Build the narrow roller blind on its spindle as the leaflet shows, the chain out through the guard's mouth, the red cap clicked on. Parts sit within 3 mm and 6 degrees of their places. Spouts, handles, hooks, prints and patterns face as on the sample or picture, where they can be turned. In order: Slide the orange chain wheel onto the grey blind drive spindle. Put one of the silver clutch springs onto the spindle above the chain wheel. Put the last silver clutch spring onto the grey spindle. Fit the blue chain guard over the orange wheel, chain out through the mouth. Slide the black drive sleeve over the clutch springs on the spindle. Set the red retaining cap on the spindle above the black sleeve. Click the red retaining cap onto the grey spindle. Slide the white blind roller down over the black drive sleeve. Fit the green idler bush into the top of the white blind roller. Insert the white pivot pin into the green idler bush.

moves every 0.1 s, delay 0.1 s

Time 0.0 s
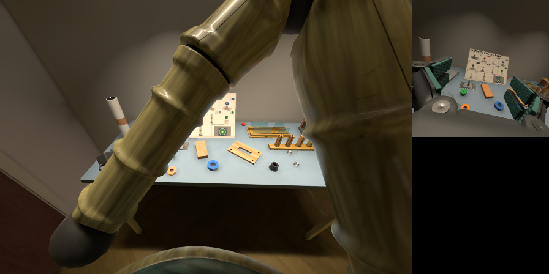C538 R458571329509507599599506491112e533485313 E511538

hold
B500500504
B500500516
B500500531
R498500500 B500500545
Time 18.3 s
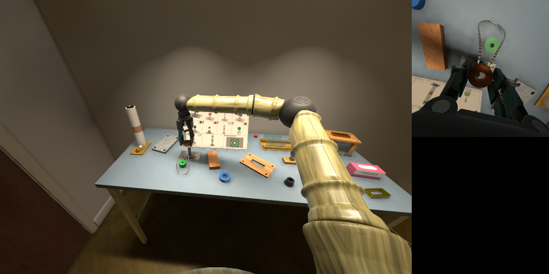C534 R473616413500600500401500512045e585551368 E489534

R503518511
R502513507
R501509504
R500504503
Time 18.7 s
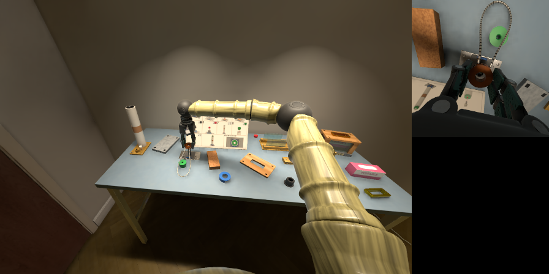C534 R475626419500600500401500512045e585555369 E489534

R500501501
R500500500
hold
hold
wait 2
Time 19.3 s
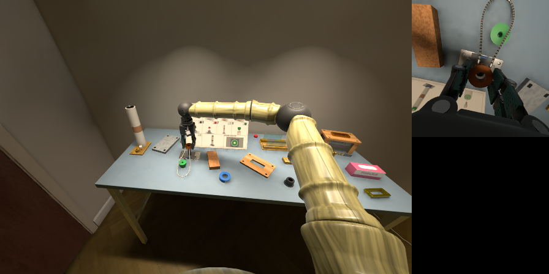C534 R475627420500600500401500512045e584556369 E489534

R500500500500505500500e500504501
R500500499500510500500
R500500499500514500500
R499499499500517500500
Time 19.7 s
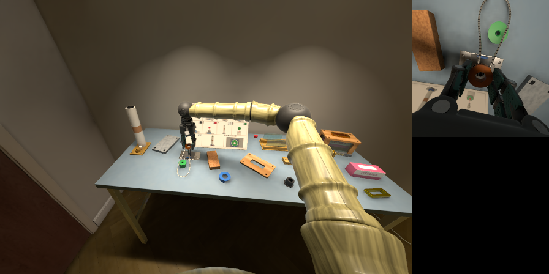C534 R475627419500600500402500522045e585557369 E489534

R499499499500514500500
R500500500500510499500
R500500500500506499500
R499500499500503500500
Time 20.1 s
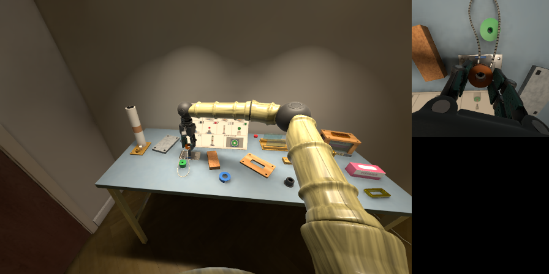C534 R475627419500600500408500540045e584556369 E489534

hold
R500499500
hold
hold
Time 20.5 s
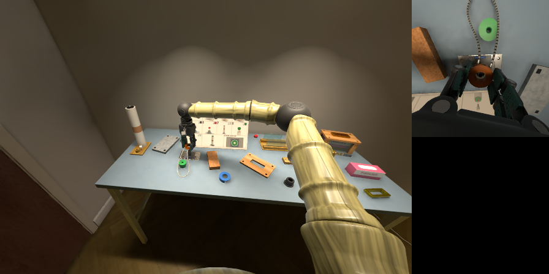C534 R475627419500600500409500541045e584556369 E489534

hold
R500501502500501500500
R501503504
R500507503500503500500
R500511501500506500500
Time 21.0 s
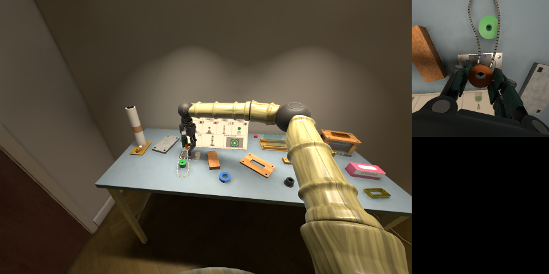C534 R475628421500600500410500543045e584556369 E489534

R500514500500506500500
R499516500500504500500
R500518500
R500519500
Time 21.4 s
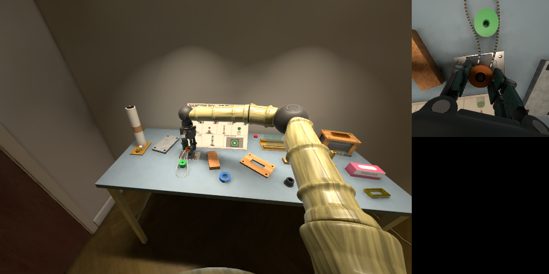C534 R475635421500600500413500549045e583559370 E489534

R500515500
R500509500
R500505499
R500503499
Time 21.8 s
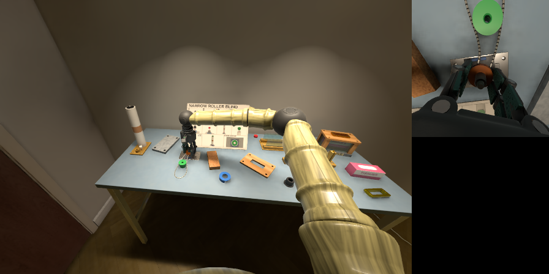C534 R475641421500600500413500549045e583562371 E489534

hold
hold
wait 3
R500500500500497500500
R499501500500493500500
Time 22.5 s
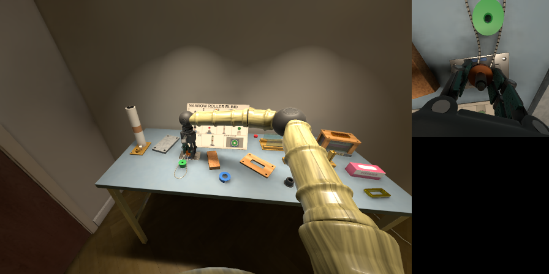C534 R475641421500600500413500549045e583562371 E489534

R499502500500488500500
R500503500500485500500
R500503500500484500500
R500502499500484500500
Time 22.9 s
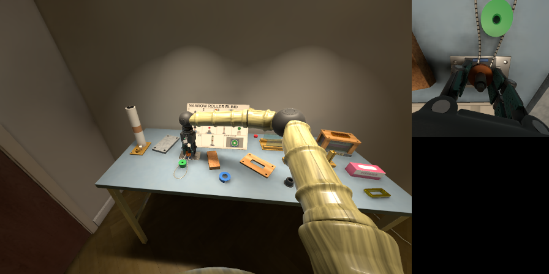C534 R475642421500600500407500537045e583563371 E489534

R500502499500484500500
R500502500500485500500
R500503500500490500500
R499503500500494500500
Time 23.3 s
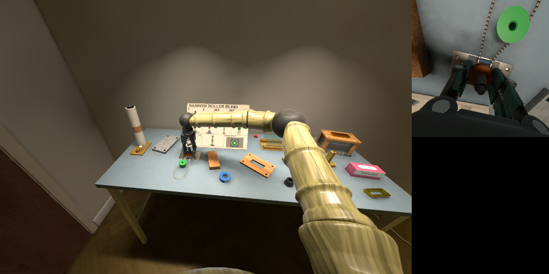C534 R475643421500600500401500511045e583564371 E489534

R499503500
hold
hold
hold
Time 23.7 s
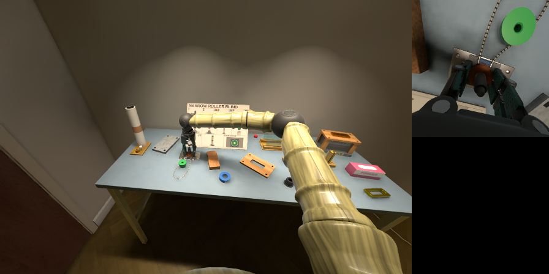C534 R475644421500600500400500505045e583564371 E489534

R500500500500500500514
hold
hold
hold
hold
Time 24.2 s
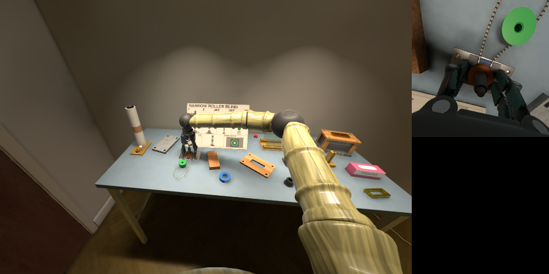C534 R475644421500600500400500505059e583564371 E489534

hold
R500495499500501500500
R500488499500503499500e502498499
R500477500501507499500e500491499
R502469499502511499500
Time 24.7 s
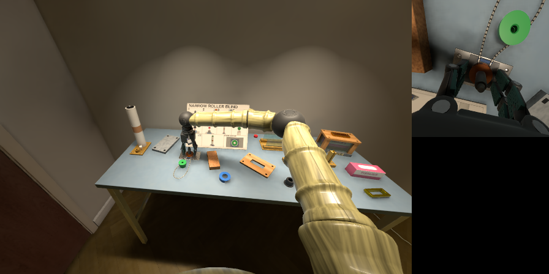C534 R475641420501600500400501509059e583564371 E489534

R511464496503517499500
R522466492504523499500
R535474488506527500500
R544482485507530501500
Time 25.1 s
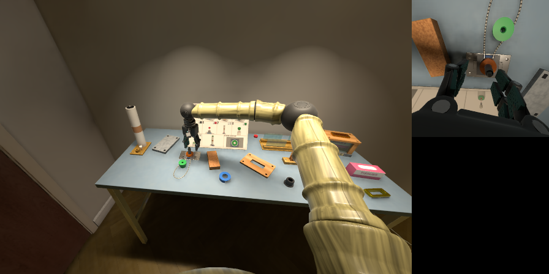C534 R482626418503600506407500537059e589555368 E489534

R548487484507531501500
R548487484507531501500e544490479
R547488484507531500500e542492478
R548488484507532500500e540492477
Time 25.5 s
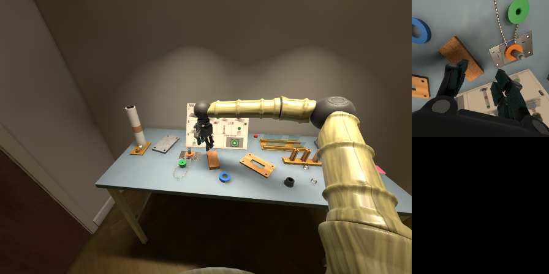C534 R500621412505599514430493571059e609548359 E489534

R549488484507531500500e539493476
R549488483507531501500
R549489483507532501500
R548491484507531500500
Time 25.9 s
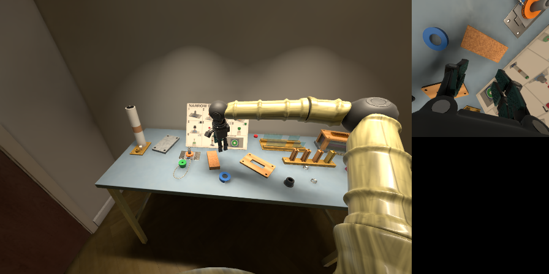C534 R525615404513597523477481595059e627545348 E489534

R548493484507531500500
R549494484507532500500e531506475
R549496483507532500500
R549498484508531500491
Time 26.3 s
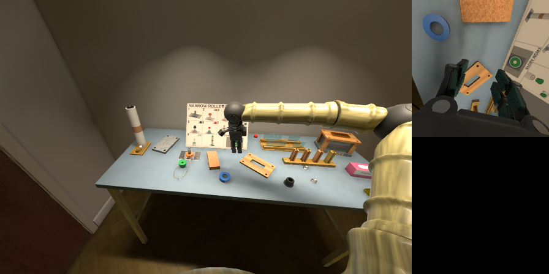C534 R546612397523594525524470592059e642545337 E489534

R548500484510530502500
R548500484512529505500
R549502483514528507500
R549504483516527507500
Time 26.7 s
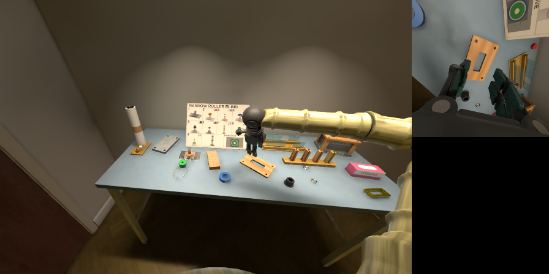C534 R568612390529591529563459566050e657551322 E489534

R548506484516527506500
R547507484515527507500
R548508484516527507500
R549510483516527507500
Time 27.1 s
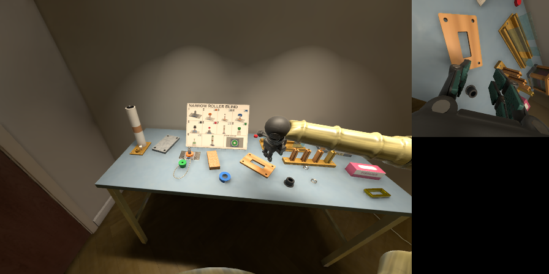C534 R590614383533587538587457523050e672563301 E489534

R548511483516527507500
R548512483516527507500
R548512483516527506500
R547512483516527506500
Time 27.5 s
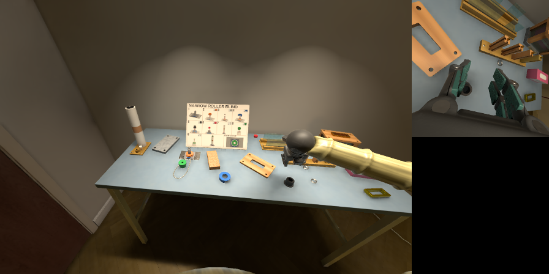C534 R611619376540581544592468476050e682578278 E489534

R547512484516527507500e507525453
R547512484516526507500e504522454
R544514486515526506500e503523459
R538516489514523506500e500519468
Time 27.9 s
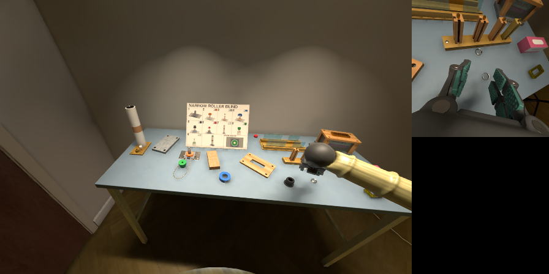C534 R633625369549575544576489436050e685590256 E489534

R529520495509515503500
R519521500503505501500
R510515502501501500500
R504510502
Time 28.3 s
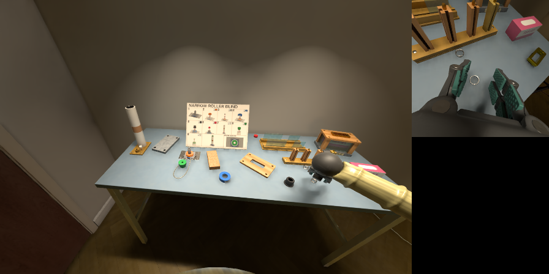C534 R644633367553573543563500422050e685596246 E489534

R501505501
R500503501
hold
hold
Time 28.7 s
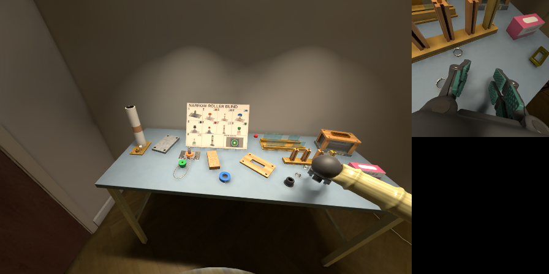C534 R645636368554572543563500422050e685596245 E489534

hold
R495498502
R490498506
R483499513500498500500
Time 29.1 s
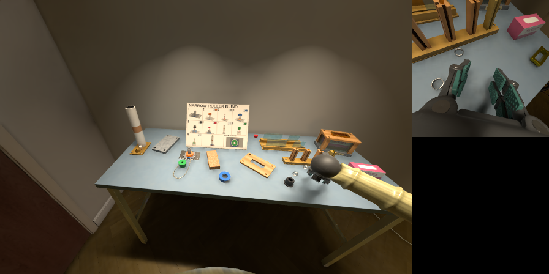C534 R644635369554572543563500422050e685596246 E489534

R477499517500496500500
R476499518500495500500
R478499516500496500500
R483500512
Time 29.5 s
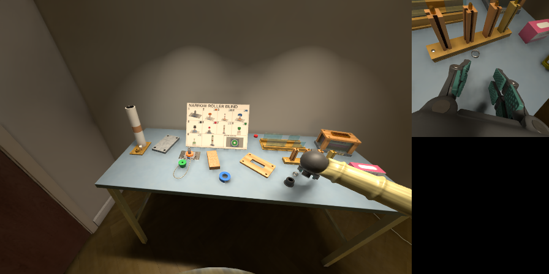C534 R635635376551572546567500426050e685591257 E489534

R490500507500499500500
R495500503
R497499501
R498499501
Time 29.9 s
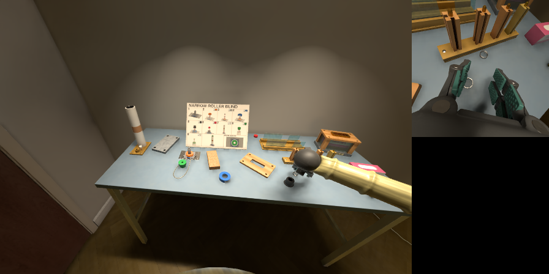C534 R631636379551572547568500427050e684587264 E489534

hold
hold
hold
R499500501
R498502502
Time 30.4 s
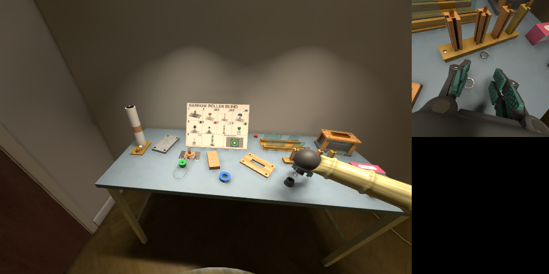C534 R631636379551572547568500427050e684587264 E489534

R497503503
R497503503
R497503503
R497503503
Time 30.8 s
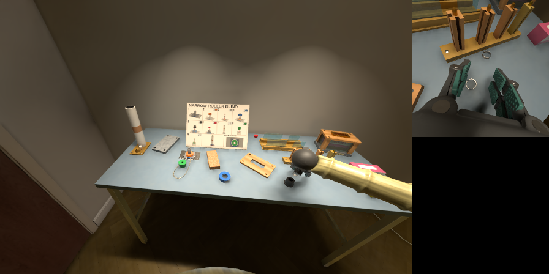C534 R630637380551572547568500427050e684586266 E489534

R497502504
R497502504
R497503504
R497504503
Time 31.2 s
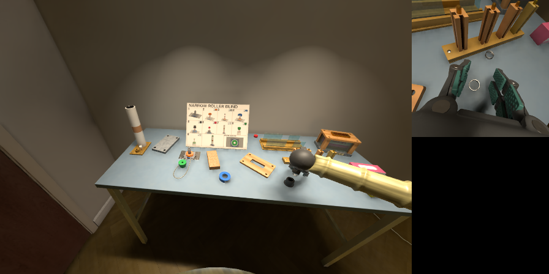C534 R629638382551572547568500427050e683585269 E489534

R498504502
R498504502
R498504502
R499504501
